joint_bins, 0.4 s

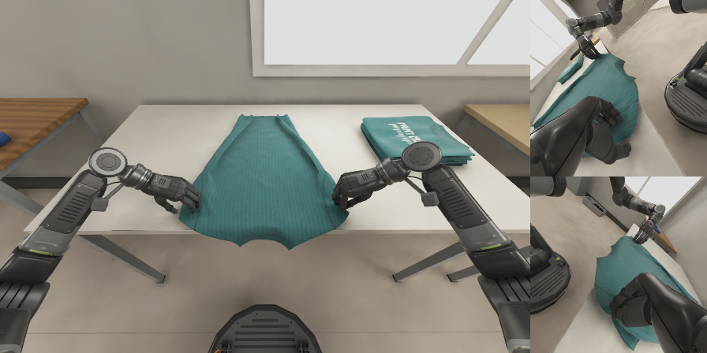R joints 39 48 -22 102 95 -91 -57, 426 -234 838, 0 9 -100, 0 100 9, 0, tips 14 41 125, 23 50 125, 3 50 125, -13 47 122, -28 49 109. L joints 36 49 -21 100 94 -90 -60, 429 251 817, 0 -8 -100, -1 100 -8, 40, tips 15 -19 125, 21 -74 125, 4 -74 125, -13 -75 122, -28 -76 109. Torso joints 223. Base. Head 0 42. Camera 129 0 1308, 67 0 -75, 0 -100 0

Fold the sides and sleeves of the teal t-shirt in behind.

128 128 128 128 128 128 128 0 128 128 128 128 128 128 128 128 128 128 128 128 128 128 128 128 128 128 129 128 128 129 75 128 123 128 128 133 128 128 134 128 128 135 128 128 134 128 128 128 128 128 128 128
